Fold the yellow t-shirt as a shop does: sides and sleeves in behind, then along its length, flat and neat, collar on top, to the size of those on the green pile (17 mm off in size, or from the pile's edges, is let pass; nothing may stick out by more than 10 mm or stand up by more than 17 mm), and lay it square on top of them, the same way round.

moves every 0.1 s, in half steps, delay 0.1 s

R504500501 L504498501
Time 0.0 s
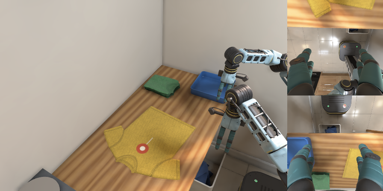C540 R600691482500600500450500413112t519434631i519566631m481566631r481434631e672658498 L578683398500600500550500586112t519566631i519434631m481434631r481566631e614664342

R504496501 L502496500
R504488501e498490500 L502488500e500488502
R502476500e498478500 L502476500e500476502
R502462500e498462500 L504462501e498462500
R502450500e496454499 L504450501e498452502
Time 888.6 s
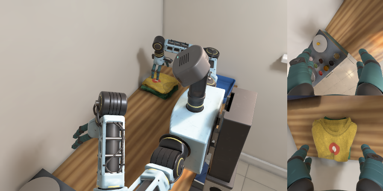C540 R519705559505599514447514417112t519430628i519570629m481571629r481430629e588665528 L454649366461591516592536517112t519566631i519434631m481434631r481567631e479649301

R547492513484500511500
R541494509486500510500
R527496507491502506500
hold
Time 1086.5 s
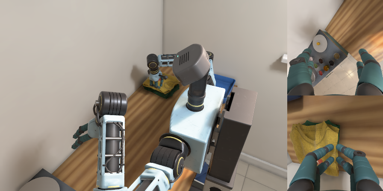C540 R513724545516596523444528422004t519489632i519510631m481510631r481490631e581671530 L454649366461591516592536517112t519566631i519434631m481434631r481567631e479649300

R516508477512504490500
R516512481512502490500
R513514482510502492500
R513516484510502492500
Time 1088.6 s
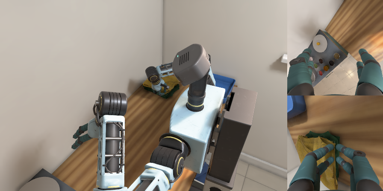C540 R519732539529589536445546430004t519489632i519510631m481510631r481490631e578674530 L454649366461591516592537517112t519566631i519434631m481434631r481567631e479649300

R507506505
R509506508
R509504508
R508502510500498500500
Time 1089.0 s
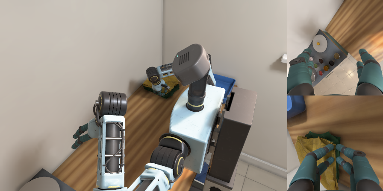C540 R520733540529589536446546430004t519489632i519510631m481510631r481490631e579674530 L454649366461591516592536517112t519566631i519434631m481434631r481567631e479649300

R508500510
R506498509500496502500
R507498507498496502500
R507498507497494504500
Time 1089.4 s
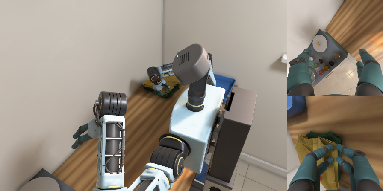C540 R521734542528589537446546429004t519489632i519510631m481510631r481490631e581673530 L454649366461591516592536517112t519566631i519434631m481434631r481567631e479649300

R507498507498494502500
R507496507498494502500
R505498507
R505498507
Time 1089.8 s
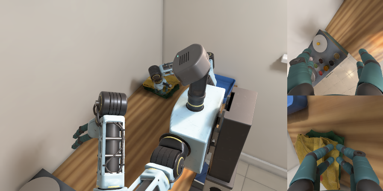C540 R522733543526590536448544427004t519489632i519510631m481510631r481490631e583672530 L454649366461591516592537517112t519566631i519434631m481434631r481567631e479649300

R507498507
R507498507
R505498505
R505498505
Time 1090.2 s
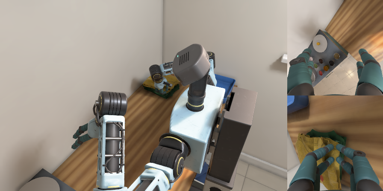C540 R523733545526590536449544426004t519489632i519510631m481510631r481490631e584671529 L454649366461591516592536517112t519566631i519434631m481434631r481567631e479649300

hold
hold
hold
hold
R500498500497500504500
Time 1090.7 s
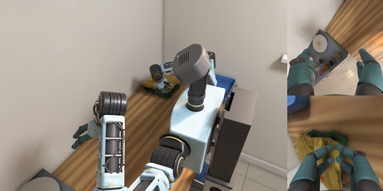C540 R523733545526590536449544426004t519489632i519510631m481510631r481490631e584671529 L454649366461591516592537517112t519566631i519434631m481434631r481567631e479649300

R502496500495500505500
R502494500493500507500
R502494498491500506500
R500494498491500506500
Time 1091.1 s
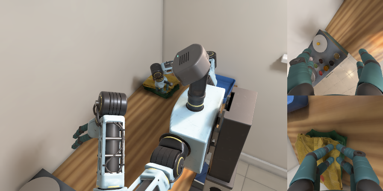C540 R523733545523591533447541425004t519489632i519510631m481510631r481490631e585670529 L454649366461591516592536517112t519566631i519434631m481434631r481567631e479649300

R500492498490500508500
R500492498491500506500
R501492496493500507500
R499492494493500505500
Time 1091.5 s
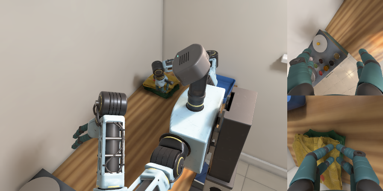C540 R523732545519594528446534423004t519489632i519510631m481510631r481490631e588668528 L454649366461591516592536517112t519566631i519434631m481434631r481567631e479649300

R497490493
R497488493495500503500
R499486494495500503500
R501482496493500505500
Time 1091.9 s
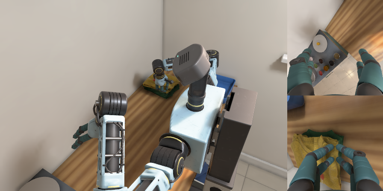C540 R522730544517595525445530422004t519489632i519510631m481510631r481490631e588668528 L454649366461591516592536517112t519566631i519434631m481434631r481567631e479649300

R500478498493498505500
R502472500493498505500
R502468502493498505500
R501464504493498505500
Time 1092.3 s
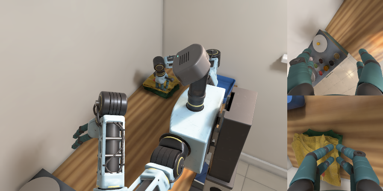C540 R522726544514597521445526420004t519489632i519510631m481510631r481490631e590667528 L454649366461591516592537517112t519566631i519434631m481434631r481567631e479649300

R501464504493498505500t500495500i500506500m500506500r500495500
R503466505493498505500t500483500i500518500m500518500r500483500
R503468509493500507500t500472500i500529500m500529500r500471500
R505468515493500507500t500464500i500537500m500536500r500463500
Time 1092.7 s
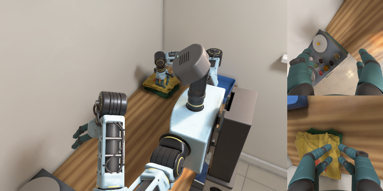C540 R522720544511598517445521419023t519480632i519519631m481519631r481481631e592665527 L454649366461591516592537517112t519566631i519434631m481434631r481567631e479649300

R507468518491500506500t500462499i500540499m500540499r500460499
R510468522491500506500t500461494i500541494m500541494r500459494
R512470525493500507500t500461485i500542485m500542485r500458485
R511470526493500507500t500467481i500536481m500536481r500464481
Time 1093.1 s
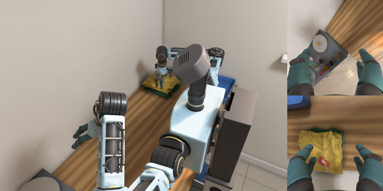C540 R523715548507599512445514418112t519433630i519564630m481564630r481436630e593664526 L454649366461591516592537517112t519566631i519434631m481434631r481567631e479649300

R513472529493500507500
R513472529493500505500
R513474529495500505500
R513476531495500505500
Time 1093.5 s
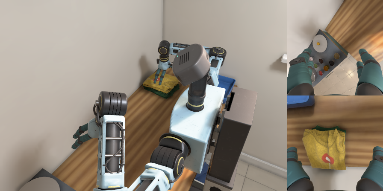C540 R525711553504600508444508417112t519409616i519591615m481592615r481409616e595662525 L454649366461591516592537517112t519566631i519434631m481434631r481567631e479649300

R513478529495500505500
R511484520
hold
hold
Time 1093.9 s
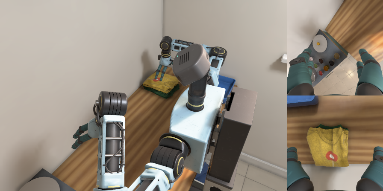C540 R526707557501600505444505417112t519409616i519592615m481592614r481409615e596662525 L454649366461591516592537517112t519566631i519434631m481434631r481567631e479649300

hold
hold
hold
hold
hold
R500498498
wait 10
R507498507498500502500
R513498519
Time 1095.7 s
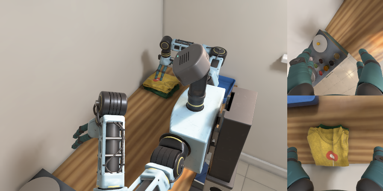C540 R526707557501600505444505417112t519409616i519592615m481592614r481409615e596662525 L454649366461591516592537517112t519566631i519434631m481434631r481567631e479649300

R521500532495500503500
R525500541495500505500
R526500545493500505500
R526498545493500505500
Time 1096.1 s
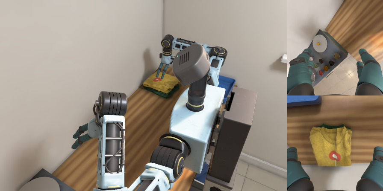C540 R529707562500600502444502417112t519409616i519592615m481592614r481409615e596662525 L454649366461591516592537517112t519566631i519434631m481434631r481567631e479649300

R523498539
R521498532497500504500
R514498521
hold
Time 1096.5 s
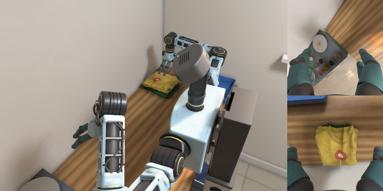C540 R533707569497600498444497417112t519409616i519592615m481592614r481409615e596662525 L454649367461591516592536517112t519566631i519434631m481434631r481567631e479649300

R504498501500500500500
hold
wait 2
R497498493t500513508i500487508m500487508r500513508
R494498489502500498500
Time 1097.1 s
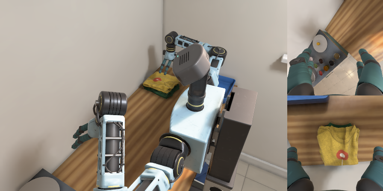C540 R534707570497600498444496417112t519409616i519592615m481592614r481409615e596662525 L454649366461591516592536517112t519566631i519434631m481434631r481567631e479649300

R491500484t500513508i500487508m500487508r500513508
R489500480502500498500t500511507i500489507m500488508r500511507
R487500479502500498500t500512507i500487508m500489507r500513508
R488500477503500496500t500511506i500488507m500488507r500512507
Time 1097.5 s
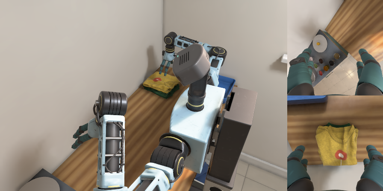C540 R532707568497600499444498417112t519424625i519578624m481579623r481422624e596662525 L454649366461591516592537517112t519566631i519434631m481434631r481567631e479649300

R488500477505500497500t500511504i500488505m500487505r500512505
R488502477t500510502i500489503m500488504r500512503
R486502477504498499500t500513501i500490501m500490502r500511501
R486502477503498496500t500512500i500487501m500486501r500512500
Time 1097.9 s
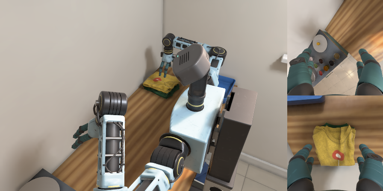C540 R530708565499600501444501417111t519438631i519564631m481565630r481436631e595662525 L454649366461591516592537517112t519566631i519434631m481434631r481567631e479649300

R486502477503498496500t500511500i500488500m500488500r500511500
R486504477503500496500t500511500i500488500m500489500r500511500
R484504475505500497500t500511500i500489500m500489500r500511500
R484504475t500511500i500489500m500489500r500511500
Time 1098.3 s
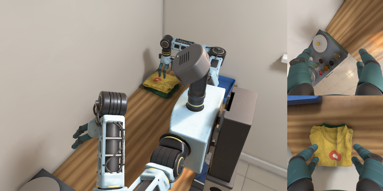C540 R527708561501600503445503417083t519452631i519551631m481551631r481449631e595663526 L454649366461591516592537517112t519566631i519434631m481434631r481567631e479649300

R484506475505500497500t500511500i500489500m500489500r500511500
R484506475t500511500i500489500m500489500r500511500
R484508475505500497500t500512500i500489500m500489500r500512500
R484506475505498497500t500512500i500488500m500488500r500512500
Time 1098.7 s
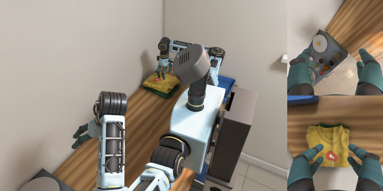C540 R524710557503600506445507417057t519466632i519539631m481539631r481462631e593663526 L454649366461591516592537517112t519566631i519434631m481434631r481567631e479649300

R484508475505498497500t500513500i500488500m500488500r500512500
R484508475505500497500t500506500i500488500m500488500r500513500
R486510475505500497500t500506500i500488500m500488500r500511500
R486510477t500509497i500487496m500487496r500513496
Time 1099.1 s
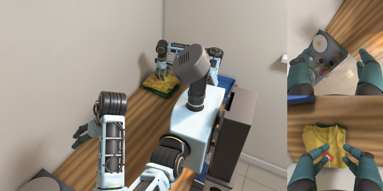C540 R522711553505599509446510417029t519480632i519525631m481526632r481475632e592664527 L454649366461591516592537517112t519566631i519434631m481434631r481567631e479649300

R484510475503498496500t500503500i500495500m500495500r500504500
R484512475t500509497i500486495m500486495r500514495
R484516475503498496500t500497501i500501501m500501501r500498501
R483520472504500499500
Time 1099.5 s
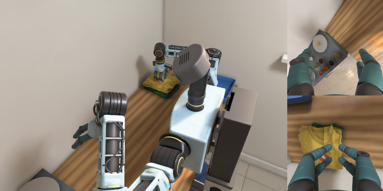C540 R519713549507599511446513417013t519486630i519515630m481515630r481486630e589665528 L454649366461591516592537517112t519566631i519434631m481434631r481567631e479649300

R483522472504500499500
R484522475
R486524477502498498500
R486526479502498498500
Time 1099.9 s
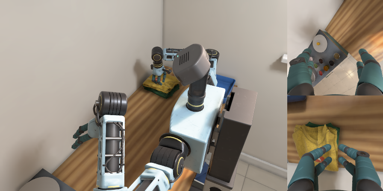C540 R516717545508599513447515417017t519483631i519516631m481516631r481483631e587667529 L454649366461591516592537517112t519566631i519434631m481434631r481567631e479649300

R487526481502498498500
R489524484502500498500
R494522487504500499500
R497522491
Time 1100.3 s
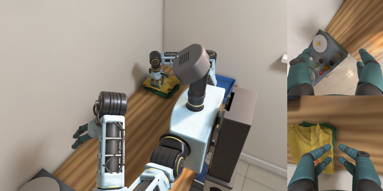C540 R513721542509599514448517417017t519483631i519516631m481517631r481483631e584669529 L454649366461591516592537517112t519566631i519434631m481434631r481567631e479649300

R499522494
R500522498
R500520498
R502518500
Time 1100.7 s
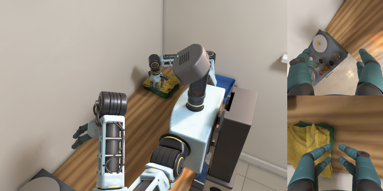C540 R513725541510598516448519417017t519483631i519516631m481517631r481483631e584670530 L454649366461591516592537517112t519566631i519434631m481434631r481567631e479649300

R502518500
R504516501
R502516500
R502514500
